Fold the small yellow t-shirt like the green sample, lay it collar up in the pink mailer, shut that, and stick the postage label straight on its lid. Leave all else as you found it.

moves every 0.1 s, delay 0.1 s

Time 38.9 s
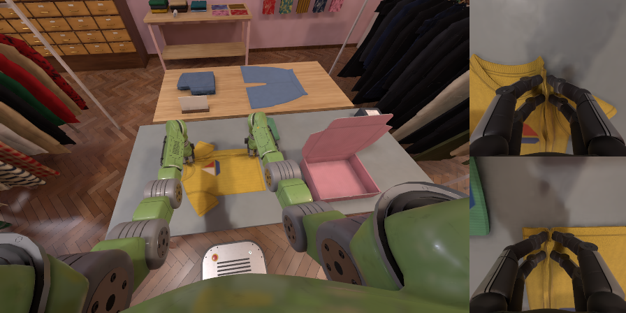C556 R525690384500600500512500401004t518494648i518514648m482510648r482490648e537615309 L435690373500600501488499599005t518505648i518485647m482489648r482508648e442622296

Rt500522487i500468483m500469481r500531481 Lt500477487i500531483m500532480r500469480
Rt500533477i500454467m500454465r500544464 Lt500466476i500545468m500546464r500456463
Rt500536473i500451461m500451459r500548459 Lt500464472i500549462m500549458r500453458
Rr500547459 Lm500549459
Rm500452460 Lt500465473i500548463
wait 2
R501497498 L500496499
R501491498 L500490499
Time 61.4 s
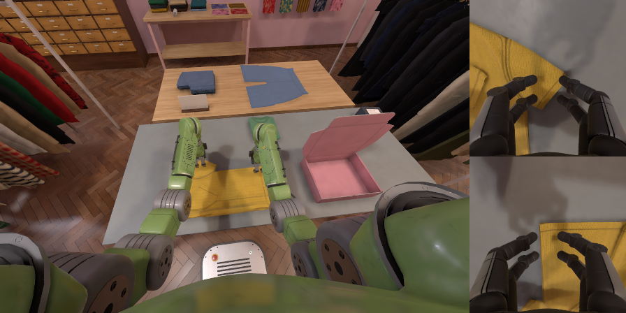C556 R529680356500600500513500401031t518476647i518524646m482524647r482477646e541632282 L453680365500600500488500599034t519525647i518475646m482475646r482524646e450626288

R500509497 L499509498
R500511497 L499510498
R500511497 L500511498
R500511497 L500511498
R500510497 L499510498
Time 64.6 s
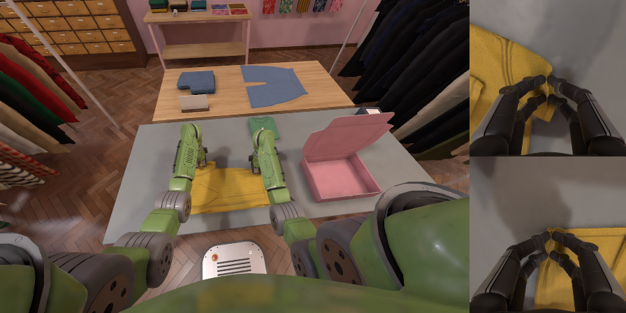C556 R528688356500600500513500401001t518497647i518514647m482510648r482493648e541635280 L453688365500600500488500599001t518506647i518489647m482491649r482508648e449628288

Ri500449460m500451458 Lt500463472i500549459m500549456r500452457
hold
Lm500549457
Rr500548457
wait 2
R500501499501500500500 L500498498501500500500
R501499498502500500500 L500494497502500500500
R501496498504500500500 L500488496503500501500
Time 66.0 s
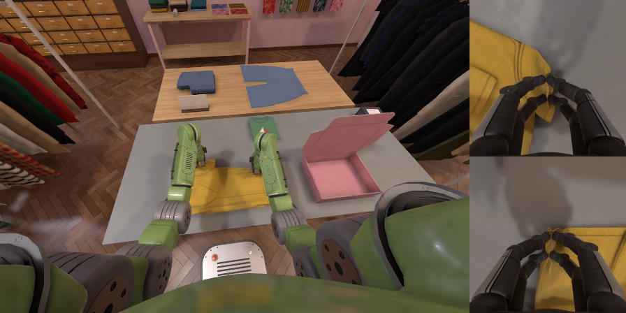C556 R529685354499600509512509401000t518498647i518514647m482509647r482493648e542637274 L453679362499599510488490599000t519504647i518489647m482492647r482508647e450630280

R500494496505500500500 L502485488504500501500
R500494495505500500500 L502485486504500501500
R501494494505500501500 L502486484505500501500
R501494494505500501500 L502488483505500501500
R501495494505500501500 L502490482504500500500i500549460
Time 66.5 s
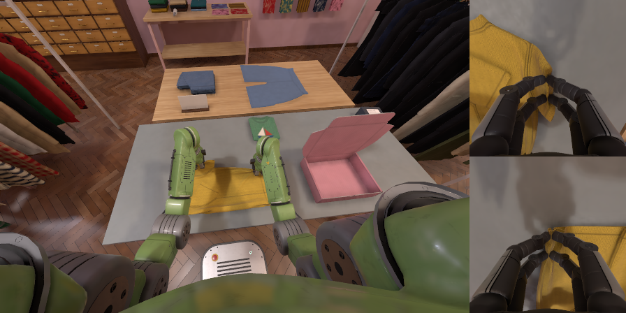C556 R529682352498598518512518402000t518498647i518514647m482509647r482493648e543639267 L454672356498598518488481597000t519504647i518489647m482492647r482508647e450633270

R501497494505500500500 L502492482504500500500
R500497494505500500500 L502493482504500501500
R500497494505500501500 L502494482504500501500
R501497493505500501500 L503495482504500501500m500548458
R501498493504500501500 L503496482504500500500
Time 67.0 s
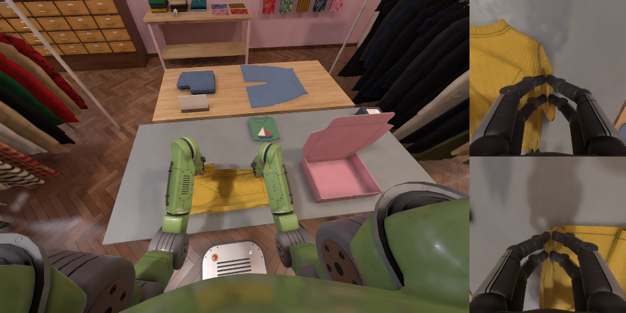C556 R529680350496596528512528405000t518498647i518514647m482509647r482493648e544640260 L455667346496596527488472595000t519504647i518489647m482492647r482508647e450636259

R501499494503500500500 L502497485504500500500
R501499496503500500500 L501498488
L501499493501500500500
L500499497
hold
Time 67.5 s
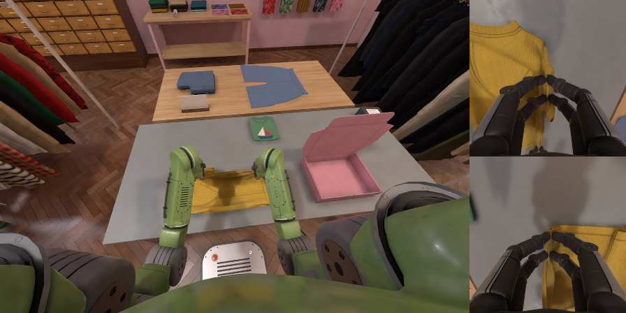C556 R530679348496595532512532406000t518498647i518514647m482509647r482493648e545641255 L456666340496595532488468594000t519504647i518489647m482492647r482508648e449638250

R500499499
L500500499
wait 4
R500499499
hold
hold
hold
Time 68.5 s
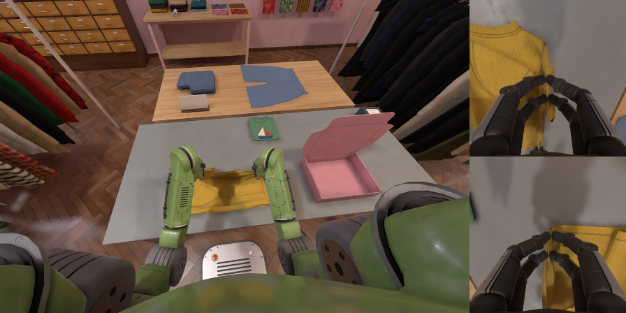C556 R530679348496595532512532406000t518498647i518514647m482509647r482493648e545641255 L456666340496595532488468594000t519504647i518489647m482493647r482508648e449638250

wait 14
R500500497501500500500 L501499494501500501500
R500500496503500500500 L501500489503500501500
R500499494504500501500 L502501485504500500500
R501499493504500501500 L502501482504500500500
R501500493505500500500 L502502481504500501500
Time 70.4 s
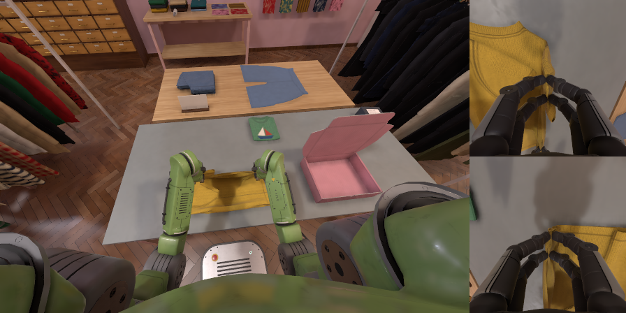C556 R529679347496594534512535407000t518498647i518514647m482509647r482493648e545641251 L456666337495594535488465593000t519504647i518489647m482493647r482508648e448639244

R501501493505500500500 L503503481505500501500
R501500494505500501500 L503504481505500500500
R501501494505500501500 L503505481505500500500
R501502493506500501500 L502508481505500501500
R501502493506500501500 L502511481506500501500
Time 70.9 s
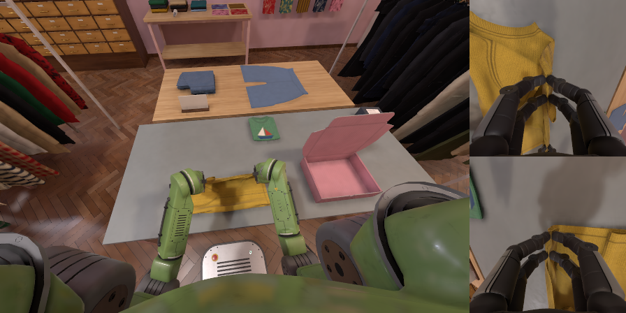C556 R530679344495590543511544411000t518498647i518514647m482509647r482493648e547642243 L457668326495590544488456589000t519504647i518490647m482493647r482508648e445640229

R501503494506500501500 L502512482506500501500
R501503495506500500500 L502513484506501501500m500547459
R500504495506500501500 L502515487506501500500r500451457
R500504496507500501500 L501516489506500500500
R501505497506500501500 L501516492506500501500
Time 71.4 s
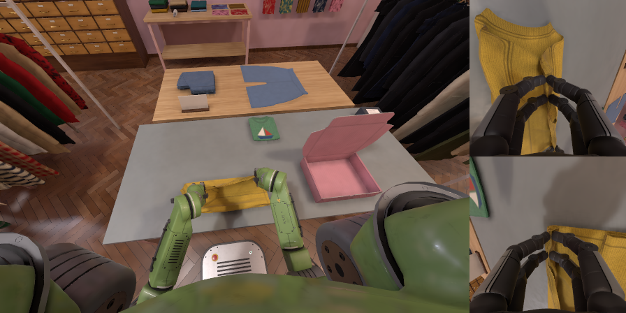C556 R530681342493585553511553416000t518498647i518514647m482509647r482493648e549641234 L458675318494584553490447584000t519504647i518490647m482493646r482509648e439639214

R501505497506500501500 L501516493505500501500
R500504498505500501500 L501514495505500500500
R500503498504500500500 L500511497504500500500
R500502499502500500500 L500506499
Rm500452459 L500502499
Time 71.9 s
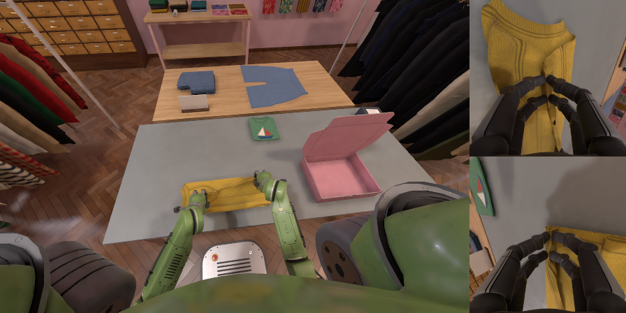C556 R530683341492579560510561421000t518498647i518514647m482509647r482493648e550641227 L459682315493579560490439579000t519504647i518490647m482493646r482509648e433637207

hold
L500500500
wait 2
R501500500
R501501501 L500499499
hold
